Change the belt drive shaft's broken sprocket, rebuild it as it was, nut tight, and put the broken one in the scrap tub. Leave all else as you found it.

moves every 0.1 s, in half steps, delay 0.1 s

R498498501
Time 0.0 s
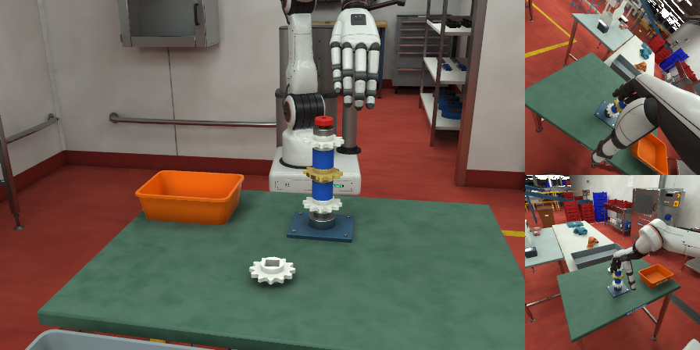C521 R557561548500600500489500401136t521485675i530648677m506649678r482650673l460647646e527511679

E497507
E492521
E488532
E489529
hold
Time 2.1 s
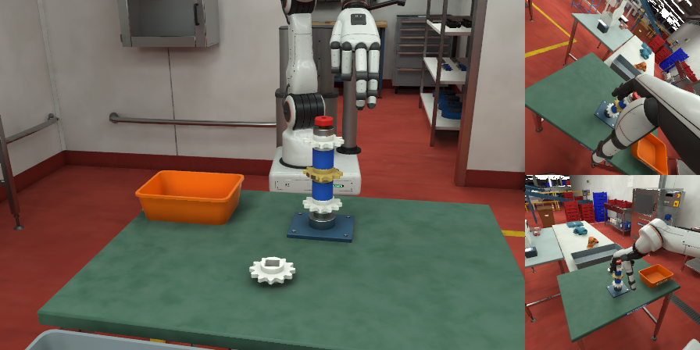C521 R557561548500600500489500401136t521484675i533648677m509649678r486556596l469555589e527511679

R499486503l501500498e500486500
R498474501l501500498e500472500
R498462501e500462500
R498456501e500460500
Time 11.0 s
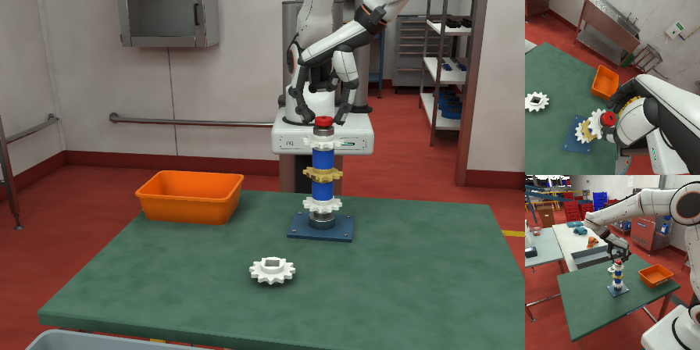C521 R530564509500600500409500542046t522533676i534600678m509600678r486557594l469555585e541473598

R499502503499548498500
R497502503500582500500t500502500i500498500m500497500
R498504501502596499500t500505500i500496500m500495500
R498504501502592499500i500496500
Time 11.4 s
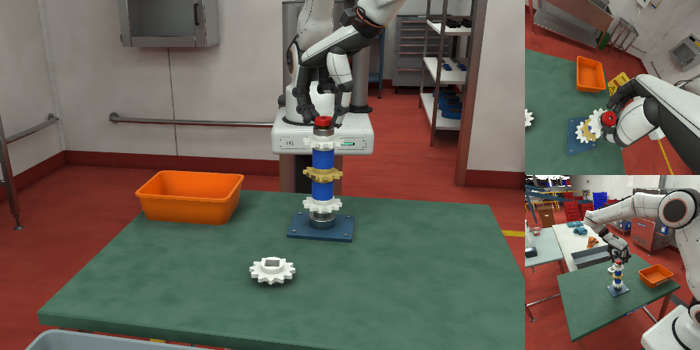C521 R530565509500600500436500577044t522534676i534599678m509598678r486557594l469555585e540478589

R497502503500558500500t500504500i500496500m500495500
R497500505499520498500t500504500i500496500m500495500
R499496504i500496500m501500500
Rt499499500i500495500
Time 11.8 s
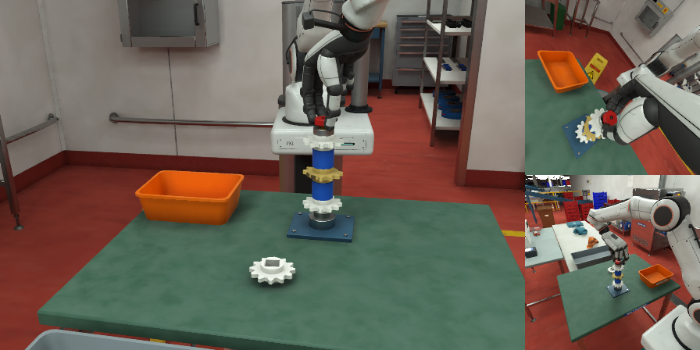C521 R530565509500600500467500594035t522538677i534594678m509593678r486557594l469555585e537483581

Ri500495500
R499498503500492500500t500507498i500498499m499495498r500500499l501500499
R501498502500454500500t501520496i499493498m499489497r500500496l501501497
R501498502500414500500t502521495i498492497l501501496
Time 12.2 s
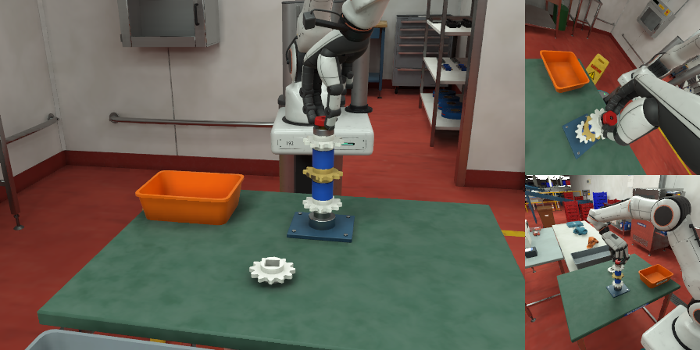C521 R530565509500600500461500592033t522538676i534592678m509593677r486557593l470555584e537483581

R501496504500394500500t501521495i498491498m500490497r500500496l501501496
R499496503500398500500t500523493i498489497m500488496r500500496l501501496
R499496503498438501500t499527492i498488496m500487495r500500496
R499498504498478501500t500530490i498487495m500486494r500501496l500501497
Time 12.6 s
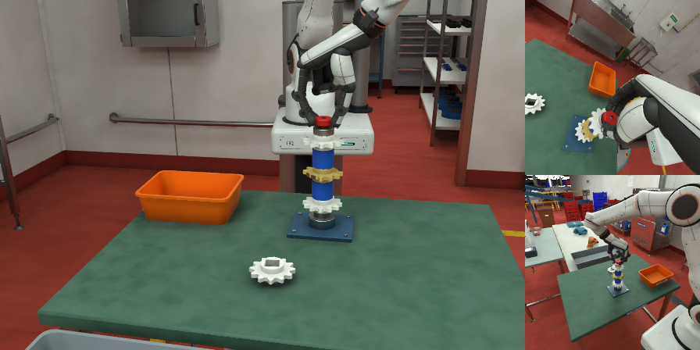C521 R530565509501600501410500543030t523540677i533591678m509592678r486557588l470557579e541475595

R499498503t500531489m500485494r500501496l500501497
Rt499525493i499490497m500489496r500501496l500501497
R499496503501494502500t498521494i499491498m500490496r499501496l500501497
R497496503500458500500t498524492i498490497m500488495l500501497
